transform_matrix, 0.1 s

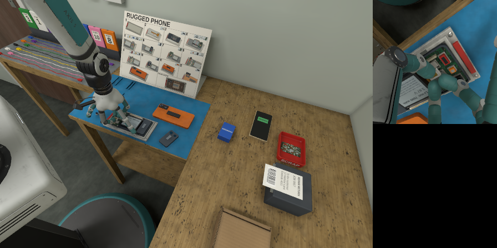R 394 157 34, 0 -1 -100, 92 39 0, 10, tips 0 -13 133, 103 -33 137, 8 10 133, -8 11 133, -103 -33 138. Base. Camera 235 -355 604, 47 40 -79, 69 -72 4
matrix: -0.387 0.922 0.003 0.394 0.922 0.387 -0.010 0.157 -0.010 -0.001 -1.000 0.034; gripper: 0.010; thumb: 0.000 -0.013 0.133; index: 0.103 -0.033 0.137; middle: 0.008 0.010 0.133; ring: -0.008 0.011 0.133; little: -0.103 -0.033 0.138
base: 0.000 0.000 0.000

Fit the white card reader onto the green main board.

matrix: -0.377 0.926 0.002 0.394 0.926 0.377 -0.015 0.155 -0.014 -0.004 -1.000 0.029; gripper: 0.000; thumb: 0.000 -0.012 0.132; middle: 0.006 0.008 0.131; ring: -0.007 0.010 0.132; little: -0.107 -0.035 0.134
